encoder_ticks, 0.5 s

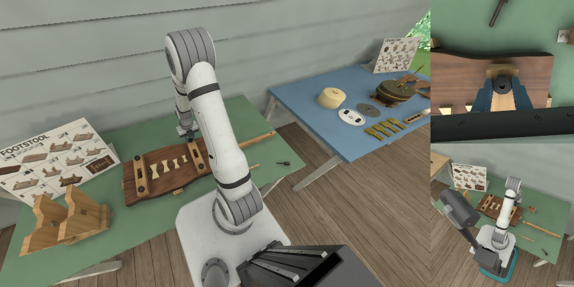R joints -1 36 118 0 26 1, 525 9 89, 1 0 -100, 0 -100 0, 29. Torso joints 535. Base. Camera -12 116 777, 52 -27 -81, -46 -89 0
2035,2456,3389,2048,2339,2060,29,535,0,0,2048

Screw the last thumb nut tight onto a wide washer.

2035,2456,3389,2047,2339,2801,0,535,0,0,2048
